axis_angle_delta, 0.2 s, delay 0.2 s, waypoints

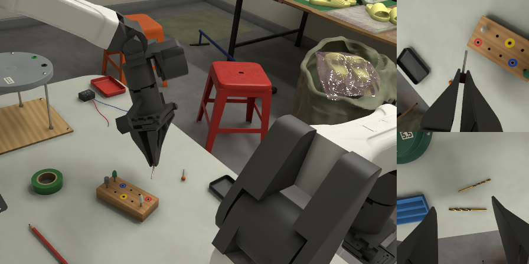R 398 -296 114, -6 1 -100, -1 100 1, 75. L 346 77 97, 10 -38 -92, -53 76 -37, 9. Camera -17 -415 598, 57 59 -57, 76 -64 11

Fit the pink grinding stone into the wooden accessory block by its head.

left position: -1.5 0.4 0.6; rotation: 0.17 -0.57 -0.80 11.5; gripper: 0.4
